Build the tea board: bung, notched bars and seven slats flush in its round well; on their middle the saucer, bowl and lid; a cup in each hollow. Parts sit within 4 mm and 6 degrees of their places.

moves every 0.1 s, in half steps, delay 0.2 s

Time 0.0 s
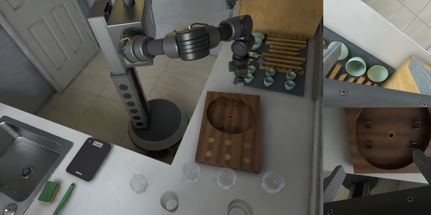C551 R559695432500600500496500400110e508609402 L575687571500600500504500600110e527604608

hold
B505500494
B517500480
R501502498 B533499462
L510504493 B545498448
R510510491 B550497442
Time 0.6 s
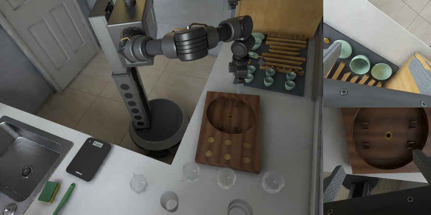C551 R560694422501600500489500401110e508609397 L587686560501600499511500599110e538604603

B548498446
L496498499 B538499458
B522499476
R491490511 B507500488
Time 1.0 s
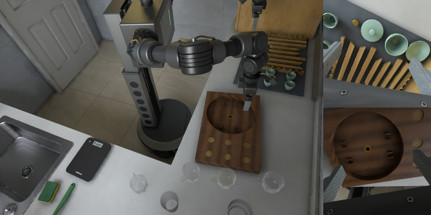C551 R564696400499600501475500403110e507609384 L611688533499600501525500597110e568604582

R491490511 L489494512 B499500491
B498500482
R498500499 L498498499 B499500470
R503508491 B500500459
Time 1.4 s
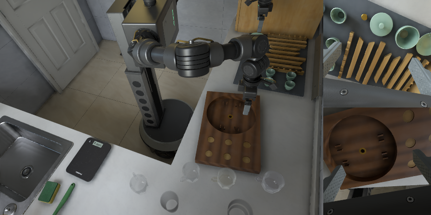C551 R559694399500600500472500404110e503609381 L609687530500600500528500596110e572604577

B501500451
B501500442
R494496502 L494496502 B500500435
R494496502 B500500429
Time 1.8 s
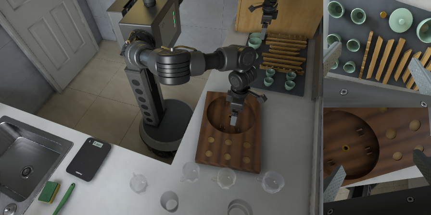C551 R539695382500600500457500410110e483609375 L610687503500600500543500590110e579604559

B500500424
L501500496 B500500420
B500500417
B500500417
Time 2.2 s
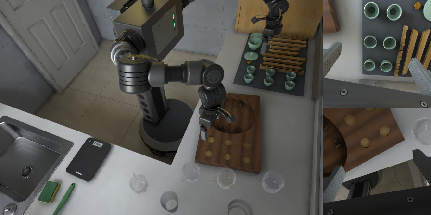C551 R510695367500600500440500420110e451609372 L604687473500600500560500580110e585604531

B500500417
R499498502 B500500418
B500500421
B500500425
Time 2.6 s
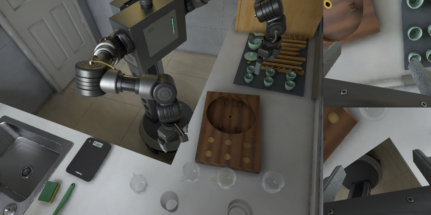C551 R468695358500600500421500439110e416609377 L586687434500600500579500561110e584604498

B500500431
B500500438
R502498501 B500500446
B500500456
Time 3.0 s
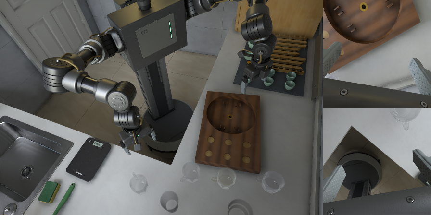C551 R439695357500600500411500454110e387609387 L568687411500600500589500546110e577604472

L503500503 B500500464
R504500501 B500500474
B500500484
R504498501 L505500503
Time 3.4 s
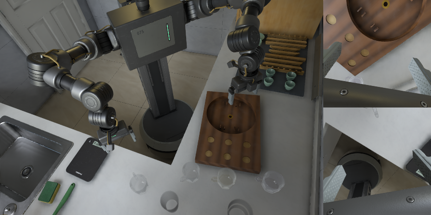C551 R421695360500600500407500464110e374609395 L556687400500600500593500536110e571604458

hold
hold
L500500500
hold
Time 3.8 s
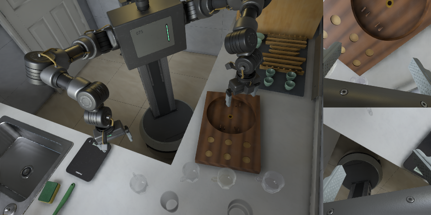C551 R420694360500600500406500465110e373609396 L555687399500600500594500535110e571604457

hold
hold
hold
R500498500 L500498500
R500486500e500488500 L500486500e500488500
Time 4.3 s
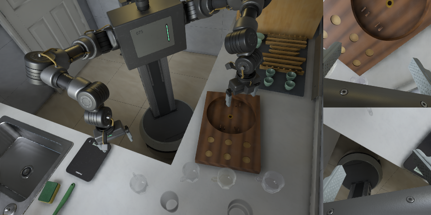C551 R420695360500600500406500465110e373609396 L555687399500600500594500535110e571604457

R500470500e500470500 L500470500e500470500
R501454502e500456500 L500454500e500454500
R501448502e500450500 L501448502e500450500
R501448502e500450500 L501446502e500450500
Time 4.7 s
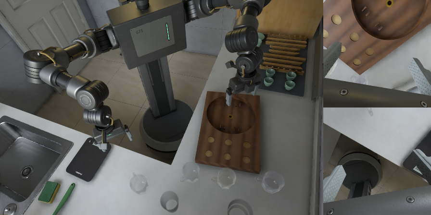C551 R420690360500600500406500465110e373604396 L555683398500600500594500535110e571599457

R500456500e500454500 L500456500e502454499
R500472500e499468498 L500472500e502468499
hold
hold
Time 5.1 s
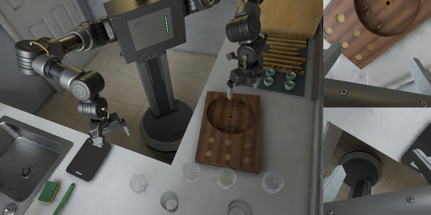C551 R420681360500600500406500465110e373594396 L555673399500600500594500535110e571590457

hold
hold
hold
L507504510500504500460
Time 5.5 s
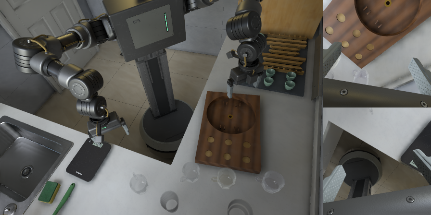C551 R420680360500600500406500465110e373594395 L555673399500600500594500535110e571590457

L518510520500508500460
L537522539500518500460
L555532557500526500460
L571542577500532500460
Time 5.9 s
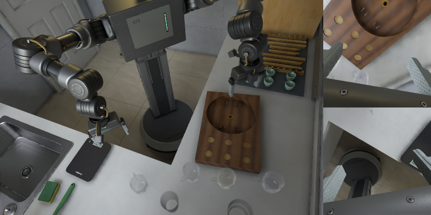C551 R420680360500600500406500465110e373594396 L559675402500600500596500529092e575590460

L579546589500536500460e577514575
L582548592500540500471e575516582
L583550594500540500500e576532586
L581550590500540500500e572544587
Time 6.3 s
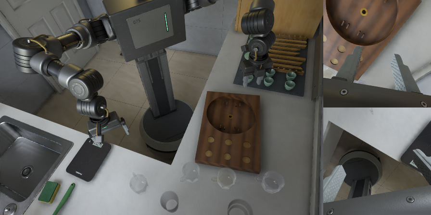C551 R420680360500600500406500465110e373594395 L574684419500600500600500505035e590593475

L584550592502540499500
L583548590500540500500
L583548590500538500500e554554597
L582550592500540500500e545554595
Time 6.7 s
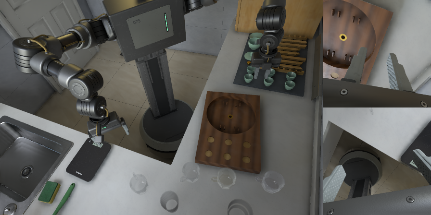C551 R420680360500600500406500465110e373595396 L591694438500600500597500477034e604602493

L582550592502540499500
L578550593500538500500e529554596
L569550598499536498500e524560601
L554552609499534498500
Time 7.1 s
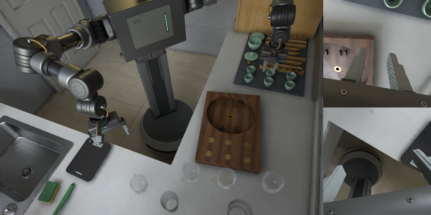C551 R420680360500600500406500465110e373595396 L609706459499600500586501449034e612613513

L534550613499532498500
L513550621502526499500
L494548621502520499500
L476546622500516500500
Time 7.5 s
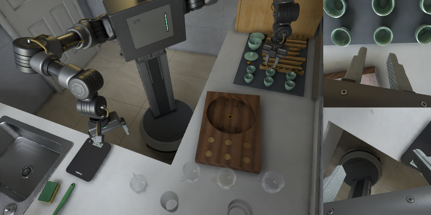C551 R420680360500600500406500465110e373594395 L615715479500600500575500433034e613625536

Re500502500 L465544621500512500500e468556624
L461538614500508500500e464532611
L461538614502508499500e462506601
L466530596
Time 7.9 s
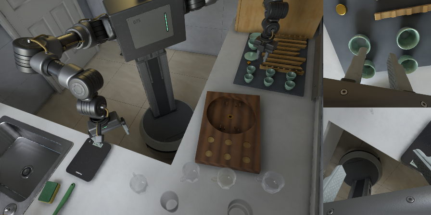C551 R420680360500600500406500465110e373595395 L609724503499600500568500427034e608635560

L473522571500504500500
L481516548500504500500
L488512529
L496506514
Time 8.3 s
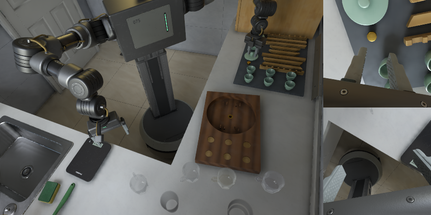C551 R420680360500600500406500465110e373595395 L603729519500600500565500424034e601635574

hold
hold
hold
L499510498
L500524500
